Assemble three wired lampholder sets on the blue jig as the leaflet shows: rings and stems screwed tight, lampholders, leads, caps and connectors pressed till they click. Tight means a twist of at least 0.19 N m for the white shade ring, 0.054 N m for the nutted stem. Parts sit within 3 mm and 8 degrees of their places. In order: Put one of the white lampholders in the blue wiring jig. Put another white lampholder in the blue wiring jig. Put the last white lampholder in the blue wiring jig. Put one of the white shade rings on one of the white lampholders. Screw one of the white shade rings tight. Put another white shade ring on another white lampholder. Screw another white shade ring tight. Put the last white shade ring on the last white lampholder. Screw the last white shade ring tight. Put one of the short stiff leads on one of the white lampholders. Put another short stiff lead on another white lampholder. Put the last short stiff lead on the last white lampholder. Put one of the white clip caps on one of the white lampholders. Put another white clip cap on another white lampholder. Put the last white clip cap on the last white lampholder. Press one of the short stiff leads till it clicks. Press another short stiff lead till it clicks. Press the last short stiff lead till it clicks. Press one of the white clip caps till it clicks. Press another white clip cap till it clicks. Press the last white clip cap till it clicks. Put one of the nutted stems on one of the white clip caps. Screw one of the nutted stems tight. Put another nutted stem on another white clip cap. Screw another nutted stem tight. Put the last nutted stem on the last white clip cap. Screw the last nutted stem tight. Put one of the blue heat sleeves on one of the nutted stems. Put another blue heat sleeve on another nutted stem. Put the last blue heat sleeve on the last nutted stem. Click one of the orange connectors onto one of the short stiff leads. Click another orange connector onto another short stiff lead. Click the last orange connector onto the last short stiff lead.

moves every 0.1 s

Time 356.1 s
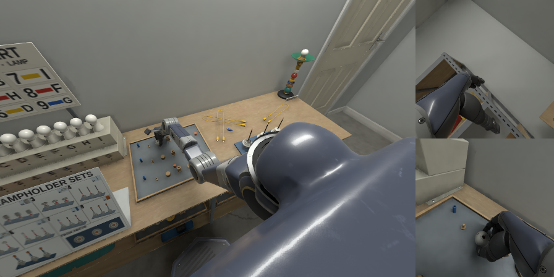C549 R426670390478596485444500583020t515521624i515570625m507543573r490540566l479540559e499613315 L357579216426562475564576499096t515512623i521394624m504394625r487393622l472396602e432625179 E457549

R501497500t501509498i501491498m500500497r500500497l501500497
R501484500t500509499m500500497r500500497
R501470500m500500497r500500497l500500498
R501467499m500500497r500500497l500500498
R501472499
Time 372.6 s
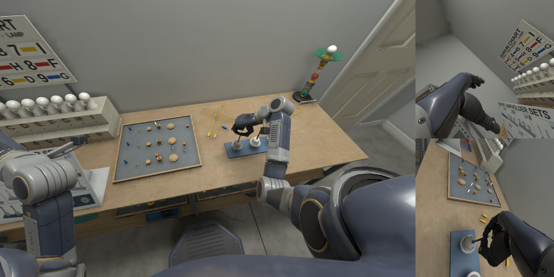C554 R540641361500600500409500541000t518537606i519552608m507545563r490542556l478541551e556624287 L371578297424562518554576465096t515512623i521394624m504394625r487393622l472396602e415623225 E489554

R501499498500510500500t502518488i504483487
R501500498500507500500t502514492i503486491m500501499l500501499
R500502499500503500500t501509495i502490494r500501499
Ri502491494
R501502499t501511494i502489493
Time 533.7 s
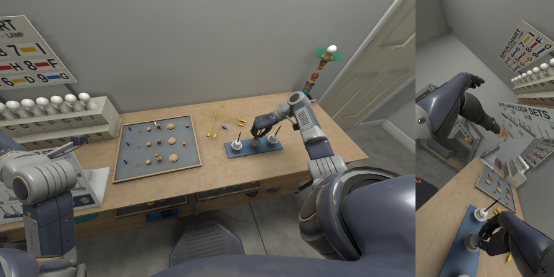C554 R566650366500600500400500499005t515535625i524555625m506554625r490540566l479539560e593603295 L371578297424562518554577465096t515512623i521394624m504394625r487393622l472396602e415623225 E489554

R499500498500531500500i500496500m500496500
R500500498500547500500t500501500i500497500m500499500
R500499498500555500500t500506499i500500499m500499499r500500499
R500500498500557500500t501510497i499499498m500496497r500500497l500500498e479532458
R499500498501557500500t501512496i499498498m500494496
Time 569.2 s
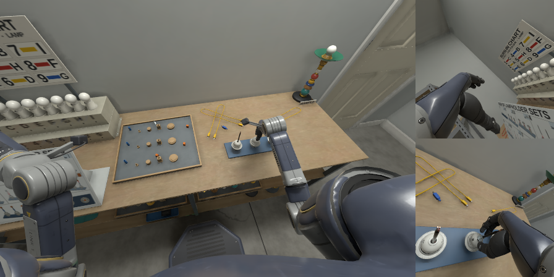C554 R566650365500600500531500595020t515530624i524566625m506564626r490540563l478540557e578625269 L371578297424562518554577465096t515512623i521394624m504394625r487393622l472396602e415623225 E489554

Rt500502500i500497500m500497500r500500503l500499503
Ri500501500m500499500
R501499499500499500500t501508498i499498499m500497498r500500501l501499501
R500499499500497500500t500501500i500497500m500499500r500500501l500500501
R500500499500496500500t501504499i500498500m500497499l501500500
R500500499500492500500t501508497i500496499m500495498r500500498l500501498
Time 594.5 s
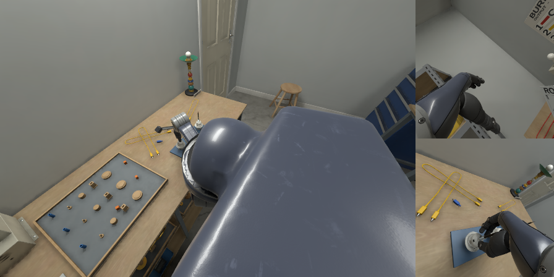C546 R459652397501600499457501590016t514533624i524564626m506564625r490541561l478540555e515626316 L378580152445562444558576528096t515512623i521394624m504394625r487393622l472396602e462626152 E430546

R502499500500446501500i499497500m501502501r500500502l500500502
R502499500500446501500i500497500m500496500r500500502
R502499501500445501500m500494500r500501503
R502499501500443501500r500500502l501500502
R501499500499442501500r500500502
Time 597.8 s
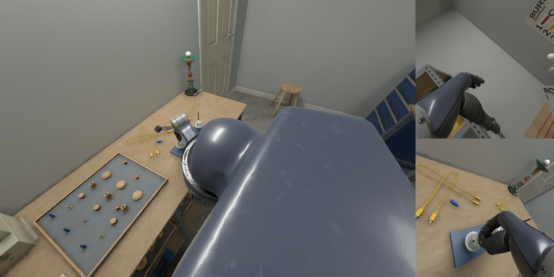C546 R459652397500600499482501598000t515539624i523551624m506556626r491540559l479540553e516626316 L378580152445562444558577528096t515512623i521394624m504394625r487393622l472396602e462626152 E430546

R500500499500557499500e474493516
R500500499500557499500
R501499500500557499500r499501499l500501498
R501499500500557499500
R501499499500556499500e458472528
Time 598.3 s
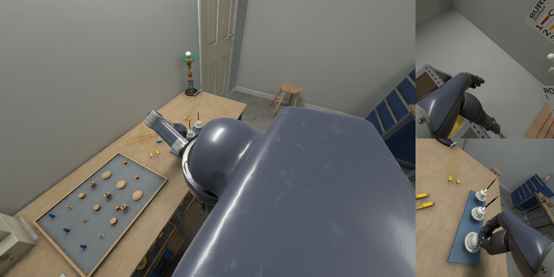C546 R459652397499600500578501563000t515539624i523551624m506555626r490542557l478542551e498619327 L378581152445562444558577528096t515512623i521394624m504394625r487393622l472396602e463626152 E430546

R500499498500538499500t499509497r500501499
R500499498500515500500
hold
Rt499508497i500498499r500501499
Rt499507498m500493497
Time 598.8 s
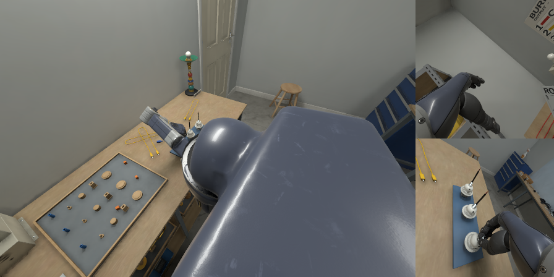C546 R459652397500600500590500543000t515539624i523550624m506555626r490543556l478542550e490613331 L378580152445562444558577528096t515512623i521394624m504394625r487393622l472396602e463626152 E430546

R501499499500498500500t500503499i500499500m500497499
R501499499500494500500t500499500i500501500m500501500r500499500
R501499499500476500500t500498500i500502500m499502500
R501499499500455500500t500497500i500504500m500503500
R501499499500444500500t500496500i500504500m500504500
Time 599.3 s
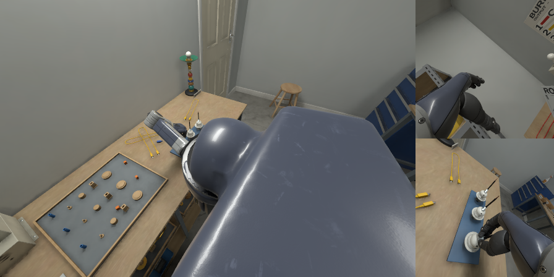C546 R459652397500600499561501579005t515536624i523553624m506558626r490542556l478542550e498619327 L378581152445562444558576528096t515512623i521394624m504394625r487393622l472396602e463626152 E430546

R501499498500442500500i500504500e540520473
R501499499500442501500t500499500
R501499499500443501500
R501499500501444501500i500502501m500501500r500500502l500499501e529502491
R501499500501445501500i500502501m500501499r500500503l500499503
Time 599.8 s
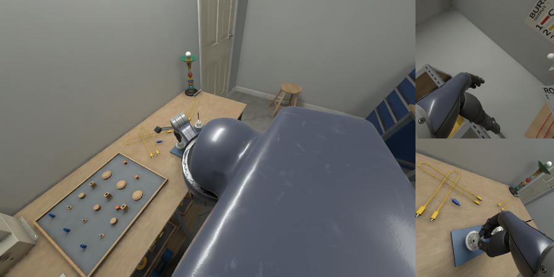C546 R459652396501600499460501592010t515534624i523557625m506561626r490542557l478541551e516626317 L378581152445562444558576528096t515512623i521394624m504394625r487393622l472396602e462626152 E430546

R502499501501447501500t500499500i500503501m500500499r500499503l500499503
R501499501500447501500r500499506l501498505
R502499501500446501500i500502500l500499503
R502498501499443501500r500499504
R501498501499442501500r500499503l500500502e497463546
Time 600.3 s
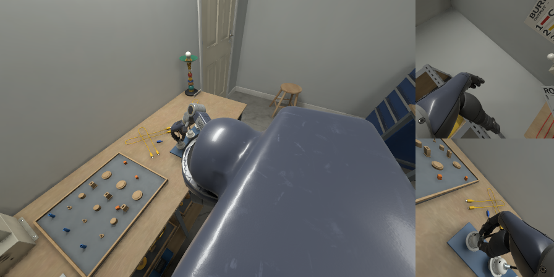C546 R460653397502600500401502513013t515533624i523560625m506561625r490540564l478540556e523616329 L378581152445562444558577528096t515512623i521394624m504394625r487393622l472396602e462626152 E430546

R500498501499443502500r500500502
R500497501499451502500r500500502
R500496500500472501500l500500502
hold
R501498498500499500500
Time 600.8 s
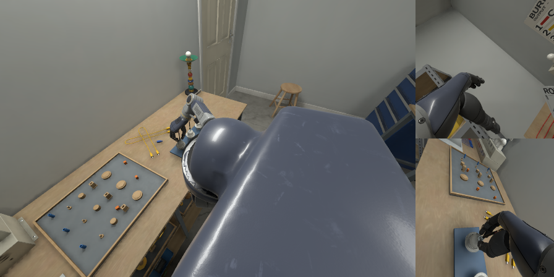C546 R460652397500600500410500457013t515533624i523560625m506561625r490540566l478539559e516601344 L378580152445562444558577528096t515512623i521394624m504394625r487393622l472396602e462626151 E430546

R501498499l501500501
hold
Rt500504500i501496500m500495500
R501499500
R501499500500501500500t500504500i500496500m500495500
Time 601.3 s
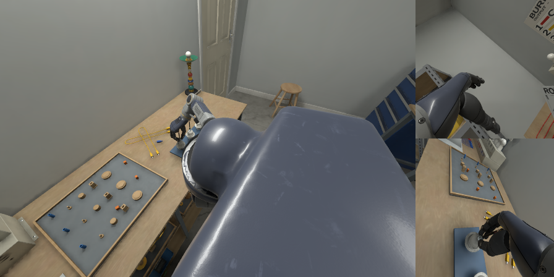C546 R460652397500600500410500457006t515536624i524557625m506557626r490540566l479539560e516601344 L378580152445562444558577528096t515512623i521394624m504394625r487393622l472396602e462626152 E430546

R501499500500503500500t500504500i500495500m500494500
R501499499500505500500t500504500i500497500m500494500
R501499499500509500500t500501499i499499499m500499499
R501500499500517500500t500505498i498497498m500500498r500500499l500500499
R501500498501535500500t501507497i498496498m500499498r500500497l500500497
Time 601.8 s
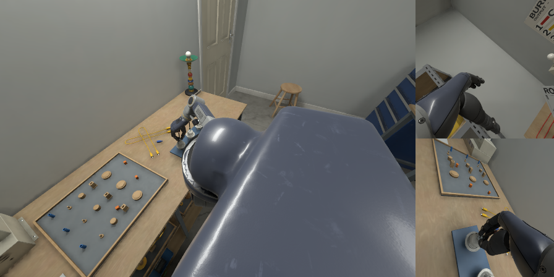C546 R460652397501600500402501478002t515538624i524556625m506553624r490540566l479539559e519605341 L378580152445562444558577528096t515512623i521394624m504394625r487393622l472396602e462626152 E430546

R500500498501550500500t501505498i499497499e521534462
R500499498500556500500t502505498i499496499r500500497
R499499498500556500500t502506498m499498499r500500497l501501498
R499499499500555501500t502507498i499495498l501501498
R499499499500555501500t503509498i499495498m500497499r500500497l501501498
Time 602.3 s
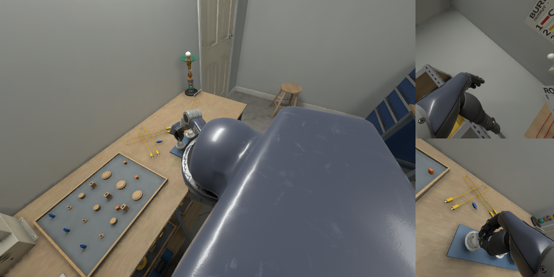C546 R459652397500600499431501573000t514539623i523555625m506552624r490540561l479540555e523622321 L378581152445562444558576528096t515512623i521394624m504394625r487393622l472396602e462626152 E430546

R499499499500555500500m500498499r500500497l500500498
R499499499500554499500t504509497l500500498e479505497
R499499500500555499500t504510497i499494498m500498499r500501497l500500498
R500499500500557499500
R500500500500558499500l500501498e466486526
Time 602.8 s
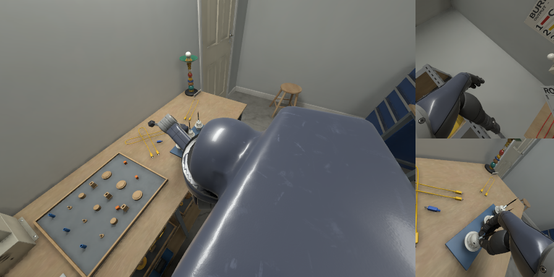C546 R459652397499600499528501596000t514539624i524555625m506551624r491541557l479541552e511624320 L378581152445562444558577528096t515512623i521394624m504394625r487393622l472396602e462626152 E430546

R500499501500557498500
R500499501500557499500t504509497r499501499
R500499500499554499500
R500499499499534499500
R500499498499512499500r500502499
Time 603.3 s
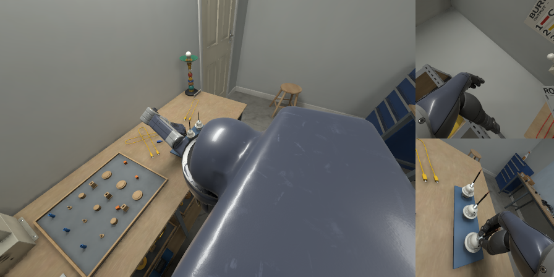C546 R459652397500600501590500544000t514539624i524555625m506551624r490542556l478541551e492614331 L378581152445562444558576528096t515512623i521394624m504394625r487393622l472396602e463626152 E430546

Rt504508498m500499500
Rt504506498i499495498
hold
hold
R501499499500498500500t502503499i499497499m500499500
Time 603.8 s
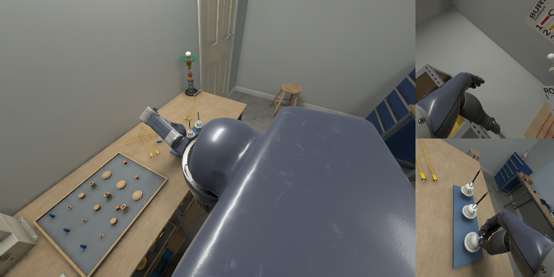C546 R459652397500600500590500544000t515539624i524556625m506551624r490543555l478542551e491613332 L378581152445562444558576528096t515512623i521394624m504394625r487393622l472396602e463626152 E430546

R501499499500492500500t499500500i500499500m500501500
R501499499500473500500t500498500i500501500m500502500e523513491
R501499499500453500500t500497500i500503500m500504500
R502500498500443500500t500496500i500504499m500505500
R501499498500441500500e541520473
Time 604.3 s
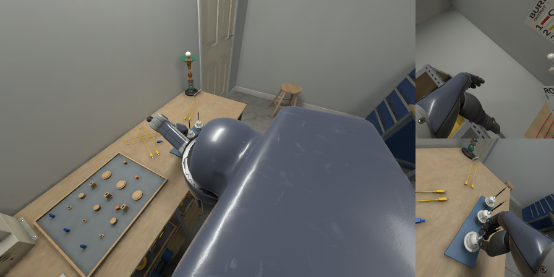C546 R459652397500600499538500592007t514535624i524560625m506555624r490543555l478542551e505621324 L378581152445562444558577528096t515512623i521394624m504394625r487393622l472396602e463626152 E430546

R501499499500442500500i500502500m500503500
R501500500500443501500m500501500
R501500500500445501500i500499500e525501491
R501499500500446501500
R501499500500447501500
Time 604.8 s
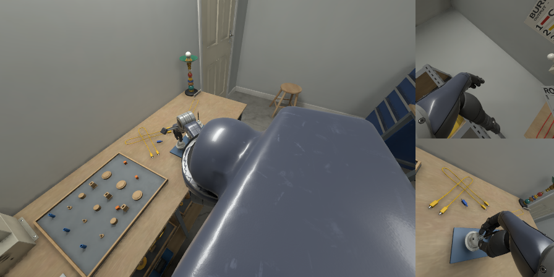C546 R459652397501600499439501580009t514534624i525560625m506557624r490543555l478542551e520624318 L378581152445562444558577528096t515512623i521394624m504394625r487393622l472396602e462626152 E430546

R501499500500447500500
R501499499500445500500
R501499499500443501500
R501499500500442501500
R500499499500442501500m501500501
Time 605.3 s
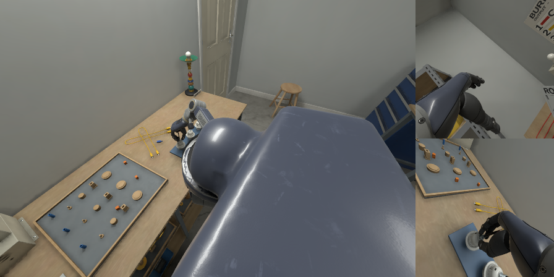C546 R460653397502600500401502487009t514534624i525560625m506557624r490543555l478542551e523610335 L378580152445562444558577528096t515512623i521394624m504394625r487393622l472396602e462626152 E430546

R499498499500454502500
R500497499500477501500
R501498498500494500500
R502499498m499502500r500498502l500499501
Ri499501500
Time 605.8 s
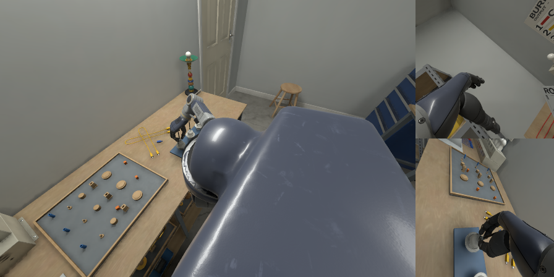C546 R459652397500600500410500457010t514534624i525560625m507558625r490542556l478541551e516601344 L378580152445562444558577528096t515512623i521394624m504394625r487393622l472396602e462626152 E430546

R501500500500500500500r500499502l500499501
Rt501502501i499498501m500497501r500499509l501498508
Rt501504501i500497501
R501499499500501500500i500496500m500495500
R501499499500503500500t500506500i500494500m500494500e505500499
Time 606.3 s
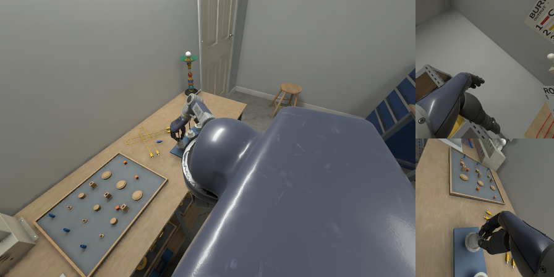C546 R459652397500600500409500458004t515537625i524557625m506556626r490540566l479539559e516601344 L378581152445562444558577528096t515512623i521394624m504394625r487393622l472396602e463626152 E430546

R501499499500504500500t500506499i500494499m500499499
R501499499500508500500t500501499i500494500
R501500499500513500500t500506498i499499499m500495497
R501500498500529500500t501510497i499498499m499492497r500500498l500501498
R501500498501546499500t501511497r500500497l501500497
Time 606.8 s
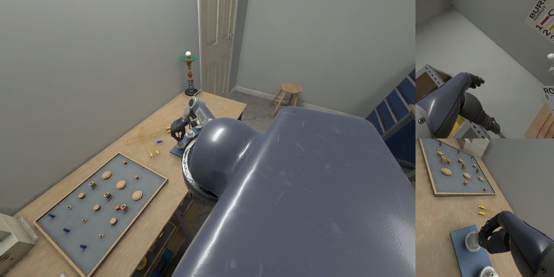C546 R460652397501600500400501491000t515540625i524554626m506555626r490541565l479539558e521607339 L378580152445562444558577528096t515512623i521394624m504394625r487393622l472396602e462626152 E430546

R501499498501555500500i499497499l501500497
R500499498500557500500t501511496i499496498r500500497l501500497
R499499499500556501500t501511496i499495498m500493497r500500497
R499499499500555500500t501512496l500500498e490520473
R500499499500555500500r500500497l500500498
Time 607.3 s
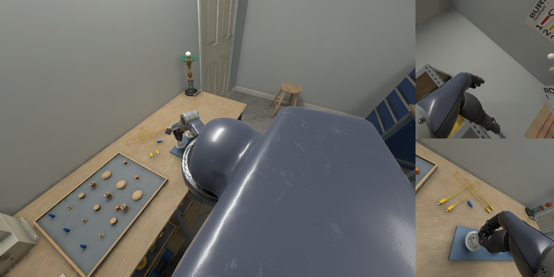C546 R459652397500600499443501582000t515541624i524554625m506554626r490540561l479539555e523623320 L378580152445562444558576528096t515512623i521394624m504394625r487393622l472396602e462626152 E430546

R500499500501554500500l500500498
R500499500500555499500i498495498r500501497l500501498e476501505
R500500500500556499500
R500500501500557499500
R501499501500558499500r499501499l500501499e463482529
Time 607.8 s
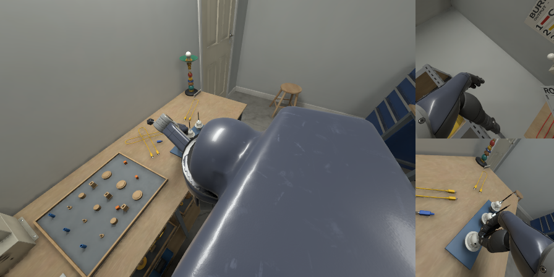C546 R459652397499600499542501591000t515541624i524554625m506553625r491541557l479540552e509623322 L378581152445562444558576528096t515512623i521394624m504394625r487393622l472396602e462626152 E430546

R501499501500558499500
R502499501500557499500
R501499499500540500500r500501499l500501499
R501499498500517500500
Rt501510496i499495498r500501499
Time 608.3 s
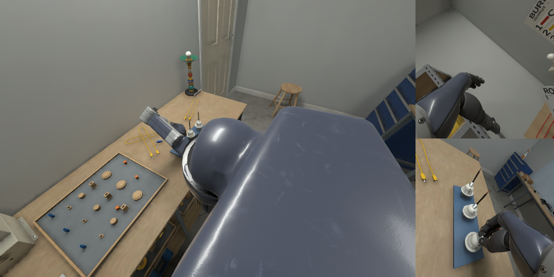C546 R459652397500600500590500543000t515541624i524555625m506552625r490542556l478542551e492613332 L378580152445562444558577528096t515512623i521394624m504394625r487393622l472396602e463626151 E430546

Rt501508497i499496498m500497498
Rt501510496m500496498
Ri498495498
R501499499499498500500t501508497i499497499m500498499r500500501l500500501
R501499500500495500500t501500499i499501500m500503500r500497503l500499503
R502499500500479500500t500493500i500505500m500508500r500498505l500499505
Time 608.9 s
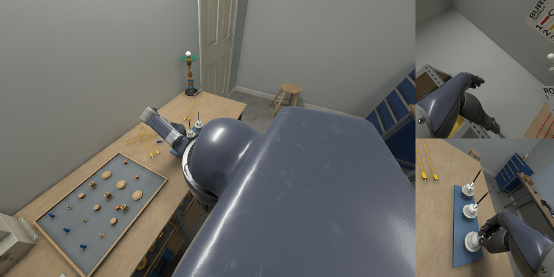C546 R459652397500600500589500546000t515541624i524555625m506553625r490542557l478542552e492613332 L378580152445562444558576528096t515512623i521394624m504394625r487393622l472396602e462626152 E430546

R502499500500457500500t500492501i500505500m501508501r500498508l501498507e536519484
R502499499500444500500t500492501i500505500m501509501
R501500498500441500500t500496500i500502500r500500504l501499503
R500500498500442501500m500501500r500500502l500500501e537516474
R500499498500443501500l500500501
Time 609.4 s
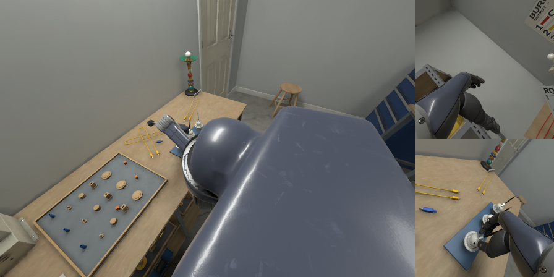C546 R459653397500600499514501599014t515533624i524561625m507562625r490540565l479539559e512624320 L378580152445562444558577528096t515512623i521394624m504394625r487393622l472396602e462626152 E430546

R500499499500444501500r500500501
R500499500500445501500m500499500e524496500
R501499500500446501500
R502499501500447501500
R502499501500446501500
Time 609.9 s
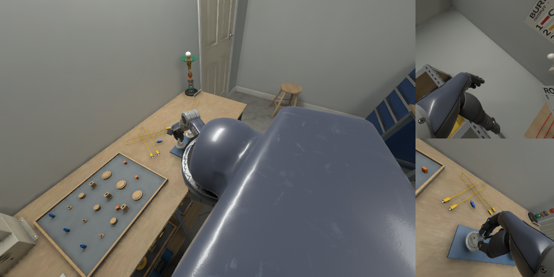C546 R459653397502600500422502563013t515533624i524561625m507561625r490540566l479539560e524621322 L378581152445562444558577528096t515512623i521394624m504394625r487393622l472396602e462626152 E430546

R502499500500445501500
R500499500499444501500
R500498501499444501500
R499497500499448502500
R499497499500468502500
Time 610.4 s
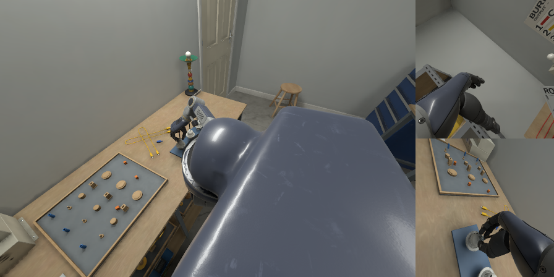C546 R460653397501600500406501466013t515533624i524561625m507561625r490540566l479539560e518603342 L378580152445562444558577528096t515512623i521394624m504394625r487393622l472396602e462626152 E430546

R500497499500488501500
hold
hold
hold
hold
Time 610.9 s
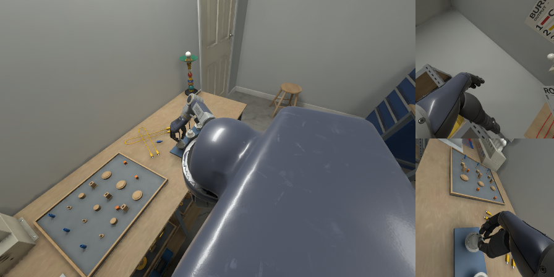C546 R459652397500600500410500457013t515533624i524561625m507561625r490540566l479539560e516601345 L378580152445562444558577528096t515512623i521394624m504394625r487393622l472396602e462626152 E430546

R500500499500501500500t500504500i500495500m500495500
hold
R501499499500503500500i500495500m500495500
R501499499500504500500t500498500i500495500m500495500e506501498
R500499499500508500500i500495500m500495500
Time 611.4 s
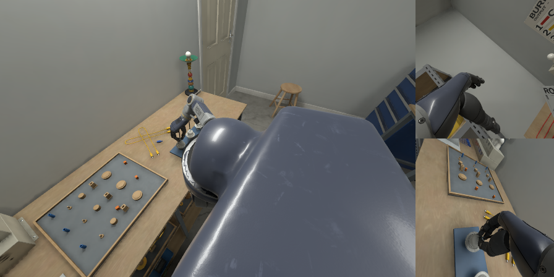C546 R460652397500600500408500460006t515535624i524555626m507555625r490540566l479539560e517601344 L378580152445562444558577528096t515512623i521394624m504394625r487393622l472396602e462626152 E430546

R500499499501514500500t501500500m500499500
R501500498501531500500t501506499i499499499m499499499r500500499l500500499
R502500498500548500500t501509498i499499499m499498498r500500497l500500497
R502500498500554500500t500506498i499500499
R500499498500555500500t500505498i499499499m500496498r500500497
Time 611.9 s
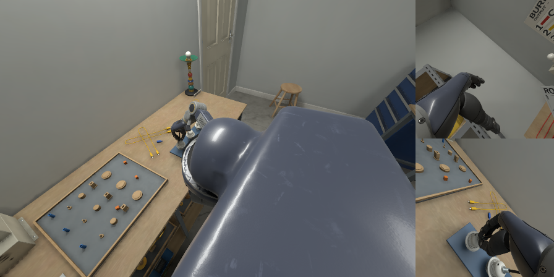C546 R460652397501600500403501524001t515537624i523552625m506555625r490540564l478539557e526615330 L378580152445562444558577528096t515512623i521394624m504394625r487393622l472396602e462626152 E430546

R499499498500555500500t501505499i499498499m500495498r500500497l501501498e497524468
R499499498500554500500t501507498i499497499m500494497l501501498
R500499498500554500500t502508498m500493497r500500497l501501498
R500499499500554499500r500500497l500500498
R500500499500555499500t501508498i500496499l500500498e475501505
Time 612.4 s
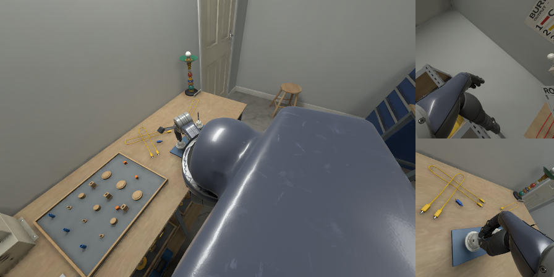C546 R459652397500600499470501595001t515538623i523552625m507555625r490540560l479541554e519624318 L378580152445562444558577528096t515512623i521394624m504394625r487393622l472396602e462626152 E430546

R500500499501556499500m499492496r500501497l500500498
R500500499500557499500i499496498l500501498
R500500500500558499500i499496498m499492496e461483528
R500500500500558498500
R500499499499557499500t501509497m500493497r500501499l500501499
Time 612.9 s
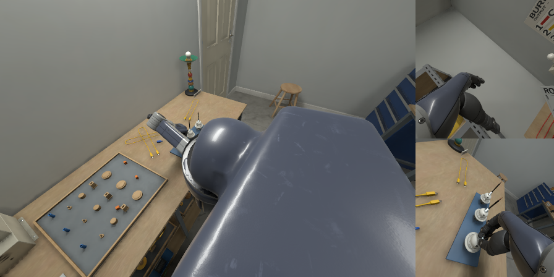C546 R459653397499600500569501572000t515538624i523551624m506553625r490541557l478541552e501618329 L378581152445562444558576528096t515512623i521394624m504394625r487393622l472396602e462626152 E430546

R500499498499540499500
R500499498499517499500
Rr499502500
R500499499500500500500
Rt500508498i499497499
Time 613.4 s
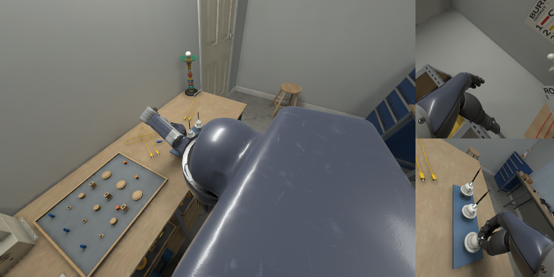C546 R459653397500600500590500543000t515538624i524551624m507554625r490543556l478542551e491613332 L378580152445562444558577528096t515512623i521394624m504394625r487393622l472396602e462626152 E430546

R500499499500498500500t500503499i499498500m500497499r500499500
R500499499500495500500t500499500i500501500m500501500r501499500
R501499499500479500500t500498500i500501500m500502500e519510494
R501500499500457500500t500497500i500503499m500502499
R501500499500445501500t500496500i500504500m500504500
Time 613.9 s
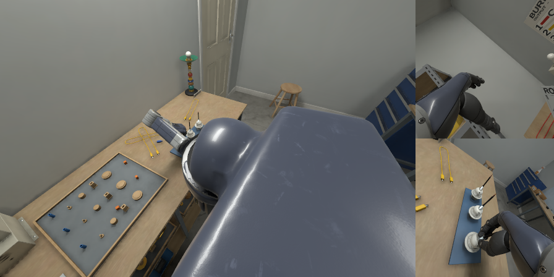C546 R459653397500600499571500571004t515536624i524553625m507556625r491542556l478542551e500617329 L378580152445562444558576528096t515512623i521394624m504394625r487393622l472396602e463626152 E430546

R501499498500442501500i500503500e542521473
R501499498500442500500t500499500
R501499499501443500500i500503500m500503500r499499502l500498503
R502500500501444501500e529503488
R502500500500446501500i500503500r500498506l500499503
